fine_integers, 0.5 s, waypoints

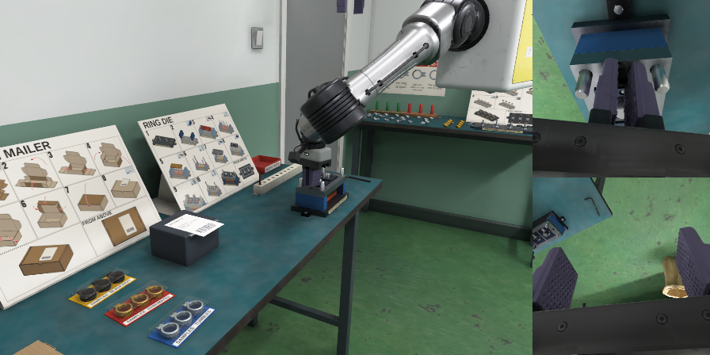R 598 -170 1393, 0 0 -100, 0 -100 0, 94. L 320 347 894, 0 0 -100, 100 1 0, 11. Base. Camera -418 1217 1271, 69 -65 -31, -68 -73 0
59779,-16958,139345,31412,-3,11,9400,32020,34660,89445,-22063,-22342,-24,1059,0,0,0

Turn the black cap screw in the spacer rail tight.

59774,-16972,139349,31412,-2,10,9400,31947,34589,89445,-30809,-6134,-56,0,-2,5,0
